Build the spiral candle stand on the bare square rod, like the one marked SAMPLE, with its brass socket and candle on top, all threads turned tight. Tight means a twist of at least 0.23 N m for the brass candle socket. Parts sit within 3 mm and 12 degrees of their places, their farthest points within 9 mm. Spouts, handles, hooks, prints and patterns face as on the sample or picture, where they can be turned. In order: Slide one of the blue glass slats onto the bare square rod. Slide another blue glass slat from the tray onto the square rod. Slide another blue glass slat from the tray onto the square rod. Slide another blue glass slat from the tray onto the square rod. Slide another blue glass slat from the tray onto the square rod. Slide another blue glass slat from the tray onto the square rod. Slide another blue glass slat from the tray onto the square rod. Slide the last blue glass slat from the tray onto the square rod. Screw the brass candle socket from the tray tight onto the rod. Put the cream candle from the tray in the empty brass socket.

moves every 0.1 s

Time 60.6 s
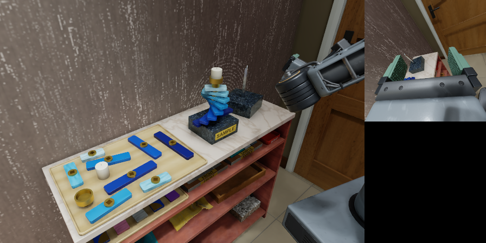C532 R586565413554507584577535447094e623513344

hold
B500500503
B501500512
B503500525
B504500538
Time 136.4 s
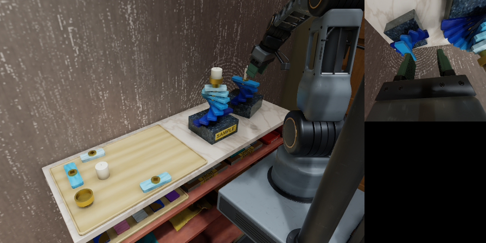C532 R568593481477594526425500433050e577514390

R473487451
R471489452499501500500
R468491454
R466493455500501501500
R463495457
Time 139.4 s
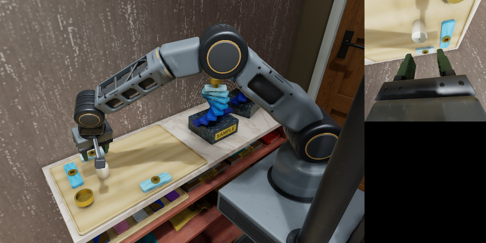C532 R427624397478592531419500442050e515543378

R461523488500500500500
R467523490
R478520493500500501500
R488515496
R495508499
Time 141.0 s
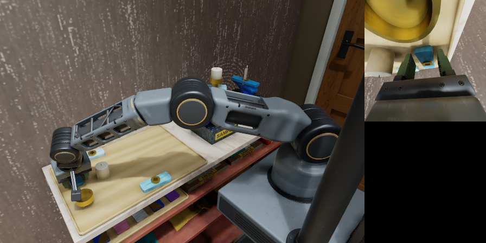C532 R411646393477592533418500443050e501570376

R500503500500500500460
hold
hold
hold
R500500501500500500460
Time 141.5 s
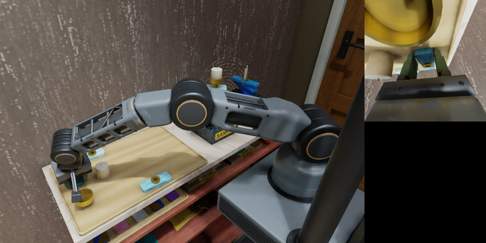C532 R411647393477592533418500443036e501571376

R500500501500500500464
hold
hold
R500494500
R501487500
R502473501
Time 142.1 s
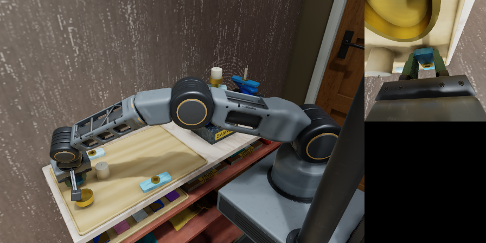C532 R411644393478592532418500443035e501569376

R505461503
R513453509500499501500
R522454516500498500500
R530460522500497500500
R535466525501497500500
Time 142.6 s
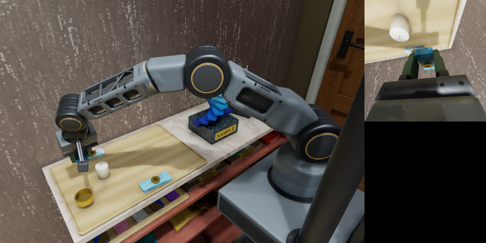C532 R419623399476592532420499441035e511549379

R539469527501497500500
R540470527500497500500
R540470527500497499500
R539470528500497499500
R539470528500497500500
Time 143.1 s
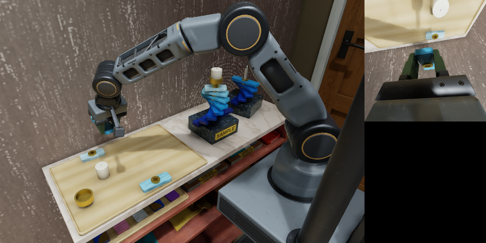C532 R440608414475592530423500436035e529530384

R539471528500497500500
R539471527500497500500
R539470528500497500500
R540470528501497500500
R540470528501496499500
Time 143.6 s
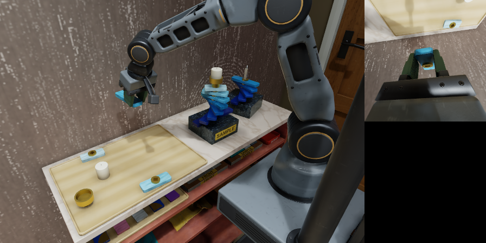C532 R461593428472592529427499432035e549519386

R539471527500496499500
R539470528500497500500
R539470528500497500500
R540471528500497500500
R540473529500497500500
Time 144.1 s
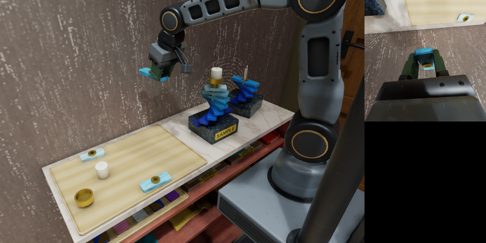C532 R481578443471592527432500427035e564515384

R541474529501497500500
R542476529501497500500
R543478530500496500500
R543482531500496500500
R544485532500497499500
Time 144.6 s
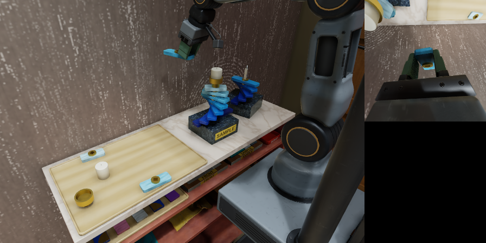C532 R503566459469592524437499423035e572514382

R545488532501497499500
R545491532501496500500
R546495532500496500500
R546500532500496500500
R546504532501497500500
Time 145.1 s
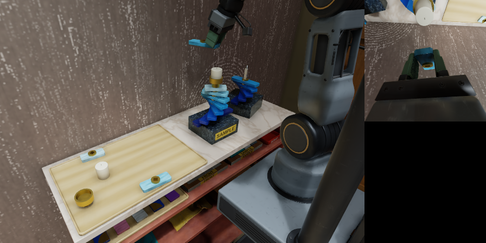C532 R527562475468592522442499418035e573514386

R546507532501497500500
R546510531500496500500
R544514531500496500500
R544518530500497499500
R543521530501497499500
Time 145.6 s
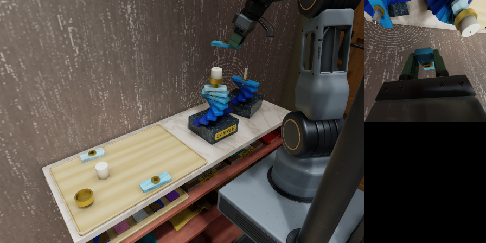C532 R550568492466592520448499415035e574516398

R542524529501497500500
R540526528501497500500
R538528526500497500500
R535529524500497500500
R530529521500498500500
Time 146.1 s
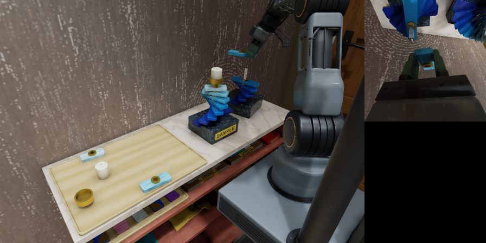C532 R571582506465592518453499412035e580523415

R524527517501498500500
R515522510
R507516505
R502507501
R500502500
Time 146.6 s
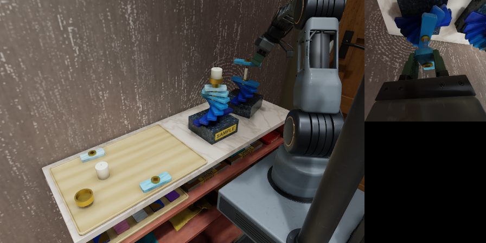C532 R578593511465592518455500411035e583528421

hold
hold
hold
R500503499
R500508498
R500510498
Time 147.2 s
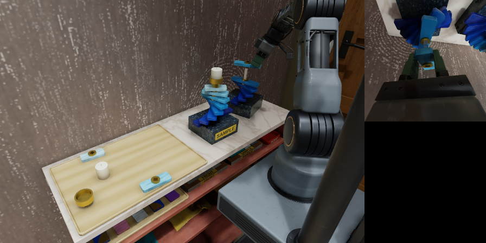C532 R578595511465592518455500411035e583528421

R500509499
R500509500
R500510500
R500515500
R500521500
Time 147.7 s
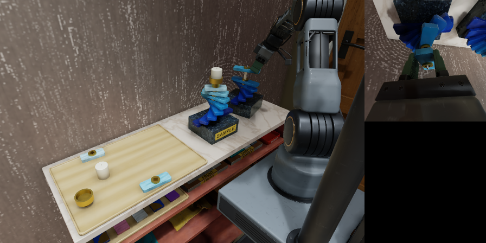C532 R578601511465592518455500411035e583529423

R500523500
R500519500
R500513500
R499509500500500499510
R499504500500500500508
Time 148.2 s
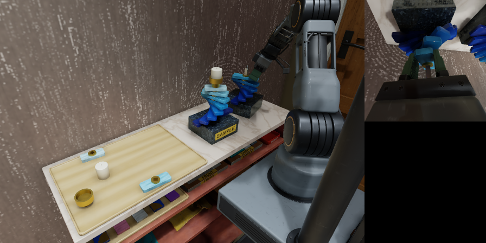C532 R578610511466592518455500411035e583531425

R500502500500500500500
hold
hold
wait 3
R500494500500500500507
R499486499
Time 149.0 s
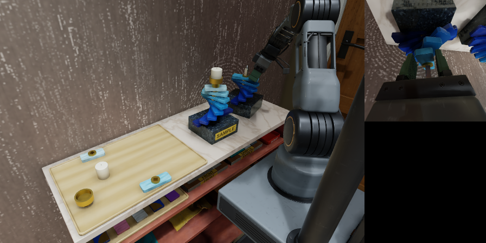C532 R578609511466592518455500411043e583531425

R498475494500499500500
R495467486500497500500
R490469471500495500500
R485475458500493499500
R482481451499491499500
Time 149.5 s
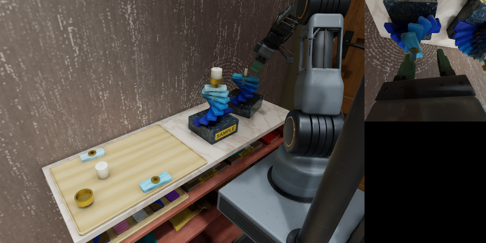C532 R574595500465592516460501408050e581523413

R480484449499491499500
R479487448499491499500
R477489448499490499500
R475491449499490500500
R474494450499490500500
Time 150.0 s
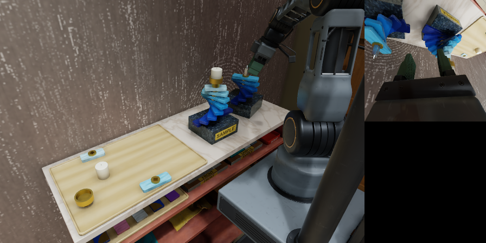C532 R563589473464593509476500403050e577514389

R472496450499489499500
R470498451499489499500
R468501452499489499500
R466504453499489499500
R465506455500489499500
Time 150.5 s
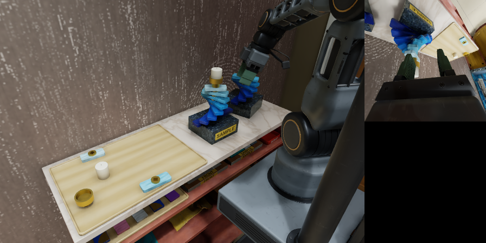C532 R548588448465594502495500400050e578514368

R463509457500489500500
R462512459499490500500
R461514461499490499500
R460517463499489499500
R459519465500489499500
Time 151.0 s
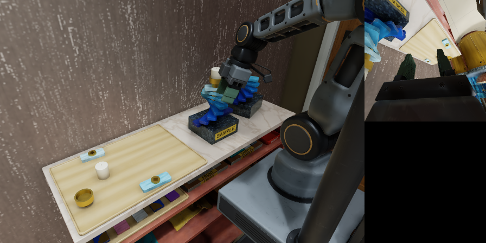C532 R528595426467594496514500401050e585515362

R458521467500490500500
R457523468500490500500
R457526471499490500500
R457527473499491499500
R456528474500491499500
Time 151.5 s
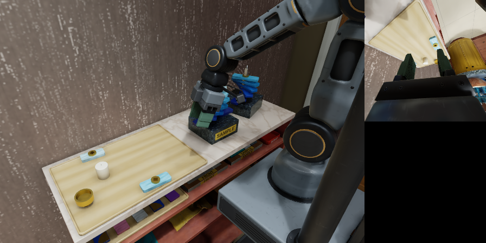C532 R507607410470595490531500405050e579513374

R456528475500490500500
R456529476500490500500
R457529476500491500500
R460529477500492500500
R463529478500492500500
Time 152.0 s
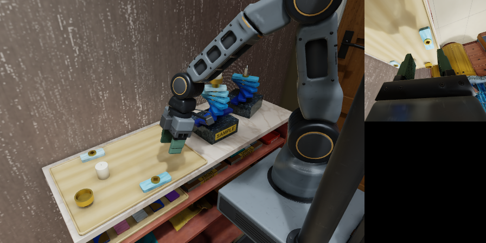C532 R486621398474595486547500412050e556516383

R468528482500493500500
R473527485500494500500
R482522490500496500500
R490516495
R497508498
